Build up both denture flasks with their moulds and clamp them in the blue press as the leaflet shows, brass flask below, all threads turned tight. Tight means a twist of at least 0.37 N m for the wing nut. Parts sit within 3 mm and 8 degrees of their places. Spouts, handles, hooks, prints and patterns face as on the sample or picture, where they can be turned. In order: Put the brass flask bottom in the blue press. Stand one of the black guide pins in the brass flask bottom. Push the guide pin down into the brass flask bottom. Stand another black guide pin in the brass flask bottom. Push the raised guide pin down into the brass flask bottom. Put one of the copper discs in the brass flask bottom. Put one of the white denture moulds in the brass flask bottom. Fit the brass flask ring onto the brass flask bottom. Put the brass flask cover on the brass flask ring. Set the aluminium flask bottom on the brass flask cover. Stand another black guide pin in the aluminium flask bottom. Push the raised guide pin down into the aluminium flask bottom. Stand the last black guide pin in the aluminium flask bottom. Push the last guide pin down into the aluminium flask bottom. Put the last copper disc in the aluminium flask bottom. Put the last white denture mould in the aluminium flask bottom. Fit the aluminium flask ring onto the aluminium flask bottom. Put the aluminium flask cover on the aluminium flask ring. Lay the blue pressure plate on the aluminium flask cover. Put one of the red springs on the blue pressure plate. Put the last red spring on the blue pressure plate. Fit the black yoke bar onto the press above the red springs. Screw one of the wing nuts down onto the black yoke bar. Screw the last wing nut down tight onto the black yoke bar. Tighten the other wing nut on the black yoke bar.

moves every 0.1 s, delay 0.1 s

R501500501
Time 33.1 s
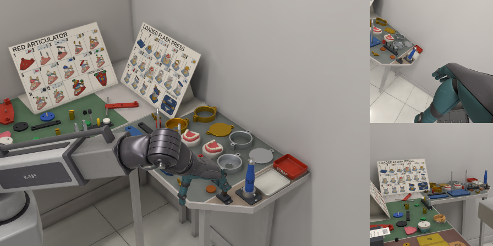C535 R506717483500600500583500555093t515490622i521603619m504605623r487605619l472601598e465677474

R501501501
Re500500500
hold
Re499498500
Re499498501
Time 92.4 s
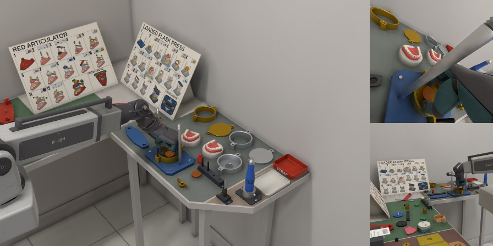C535 R483789615500600499600500499019t514518622i516571623m507533570r492529564l483531556e438734595

Rt502505501
Rt502506501
Rt503507500
Rt503507499
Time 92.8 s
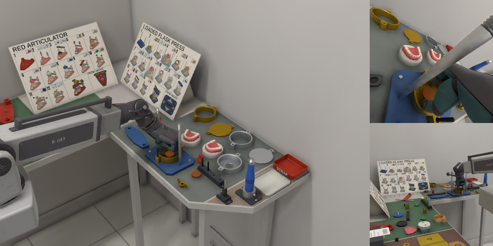C535 R483789615500600499600500499016t514521623i515571623m507533570r492529564l483531556e438734595

Rt502502499
R502500500t501498499
R502491500t500497498
R501479500t500496499
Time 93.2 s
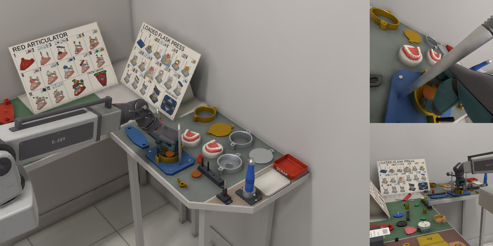C535 R483789615500600499600500499014t516523622i515571623m507533570r492529564l483531556e438734595

R500464499t498498500i501502500
R501452499
R501448499i501502500
R501451500i502502500
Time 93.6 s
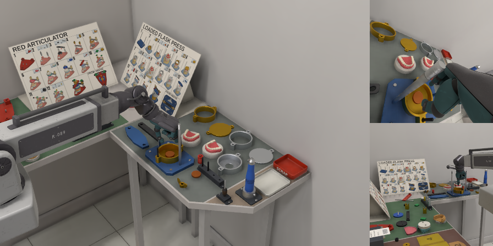C535 R483773615500600499600500499018t515520622i516573623m507533570r492529564l483531556e437722594

R501460500i502502500
R501473500i502502500
R501487499i502502500
Ri502502500
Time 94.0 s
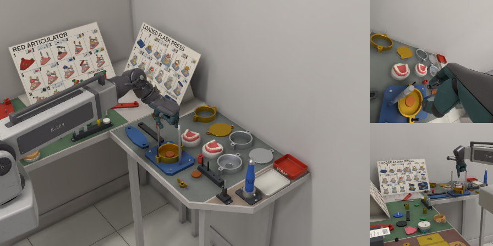C535 R483758615500600499600500499019t514520622i518575623m507533570r492529564l483531556e437709594

Ri502502500
R501500500
B501500500
B508501500
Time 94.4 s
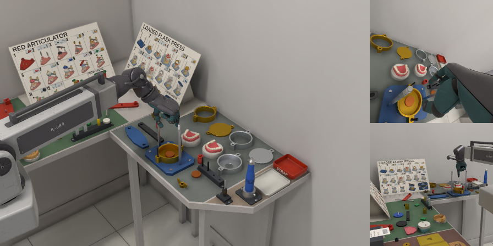C535 R483757614500600499600500499020t514520622i521577623m507533570r492529564l483531556e437708594

Ri500499500 B519501500
B526501500
B520501500
hold
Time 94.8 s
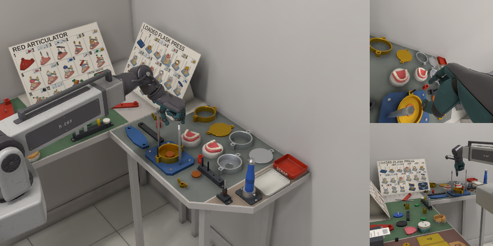C535 R489758619500600499600500499020t514520622i521576623m507533570r492529564l483531556e443708598

hold
hold
hold
hold
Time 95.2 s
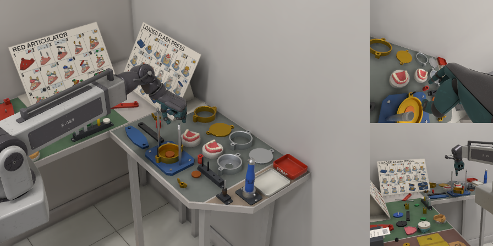C535 R489757619500600499600500499020t514520622i521576623m507533570r492529564l483531556e444708599

hold
hold
hold
R504503504502503500500t501495500i495504499m499503513r500502510l500501511
R508506510504506500500t501491500i496508499
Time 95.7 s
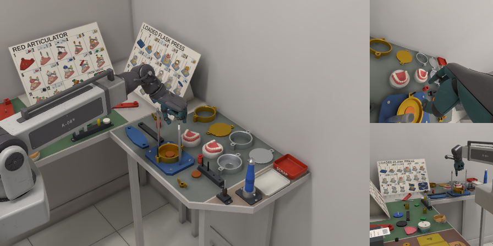C535 R489757620500600499600500499020t514520622i521576623m507533570r492529564l483531556e444708600

R512509516506510500500t501489500i496510499
R514511521507513499500t500490500i498509499m500502507r499501503
R516513524508515498500r499501503l500501502
R517514525509516498500l500501502
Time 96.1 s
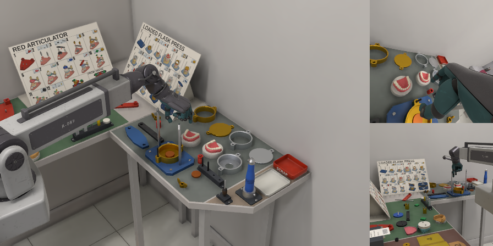C535 R494761626501600507599500485037t515509622i516586622m506536584r492531575l482531567e448711606

R517515525509516498500m500500501r500500502l500501502
R517517525509516497500l500501502
R514525522508514497500r500500501
R511534518506512497500
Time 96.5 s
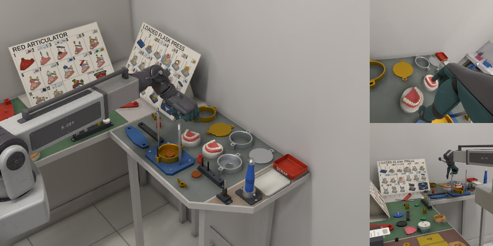C535 R501767637507598518593500463042t515506622i515589622m506536587r491531578l482532569e453717617

R507532510504507498500l500500501
R504524503
R501512499
Rl500500501
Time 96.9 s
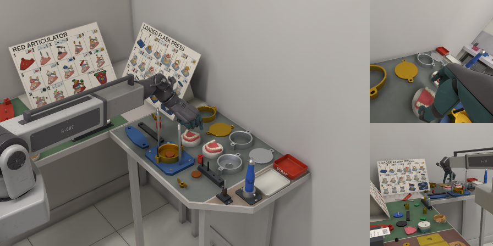C535 R504779643512596523588500453042t515506622i515589622m506536587r491531578l482533570e455729623

hold
R501500500
hold
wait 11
R501508499500502500500
